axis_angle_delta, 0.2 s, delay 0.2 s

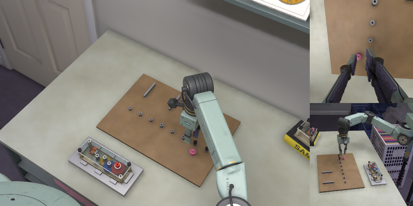R 734 77 89, -1 0 -100, 98 20 -1, 20. Base. Camera 148 -277 1148, 46 40 -80, 66 -75 1

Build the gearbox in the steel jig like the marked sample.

position: 2.3 -0.9 -2.9; rotation: -0.21 -0.57 0.79 1.3
base: 0.0 0.0 0.0
